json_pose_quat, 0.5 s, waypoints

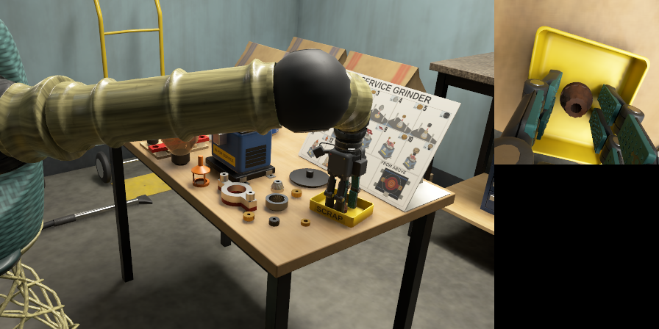R 760 -450 25, -1 0 -100, 100 4 -1, 45. Base. Camera -153 -1059 611, 63 66 -41, 73 -68 2
{"arm": {"position": [0.760, -0.450, 0.025], "rotation": [0.002, -0.691, -0.723, 0.002], "gripper": 0.045}, "base": [0.000, 0.000, 0.000]}

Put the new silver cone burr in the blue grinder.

{"arm": {"position": [0.759, -0.450, 0.038], "gripper": 0.047}}
